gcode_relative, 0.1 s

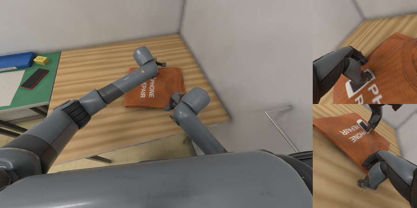R 385 -124 26, -14 8 -99, 99 0 -14, 45, tips 17 16 124, 26 78 125, 6 78 125, -15 78 121. L 652 -46 24, -1 -6 -100, -98 21 0, 33, tips 17 -24 123, 26 -72 124, 6 -74 124, -15 -73 121. Base. Camera 116 -7 564, 50 -5 -86, -10 -99 0

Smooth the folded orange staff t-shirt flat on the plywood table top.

T1 G91 G1 X0.1 Y-0.1 Z4.0 A0.0 B0.4 C0.2 S45.9
T2 G91 G1 X-0.3 Y-0.6 Z4.9 A0.5 B0.3 C-0.9 S0.0
T2 M100 (thumb) 0.6 -3.1 -1.6
T2 M100 (index) 0.6 2.4 -0.6
T2 M100 (middle) 0.0 2.6 -0.2
T2 M100 (ring) 0.0 3.2 0.0
